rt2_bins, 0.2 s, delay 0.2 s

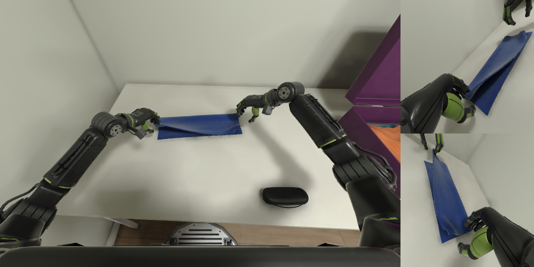R 583 -206 85, 4 3 -100, 68 73 5, 41, tips 15 19 124, 21 74 125, 4 75 125, -13 75 121, -27 77 109. L 531 204 78, 23 -12 -97, -88 40 -26, 26, tips 15 -26 125, 21 -67 125, 4 -67 125, -13 -68 122, -28 -70 109. Base. Head 0 52. Camera 98 0 585, 62 0 -79, 0 -100 0

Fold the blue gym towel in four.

0 128 128 128 128 128 128 147 128 128 128 128 128 128 128 128 128 128 128 128 128 128 128 128 128 129 129 129 128 187 128 128 128 128 128 128 128 128 128 128 128 128 128 128 128 128 128 128 128 128
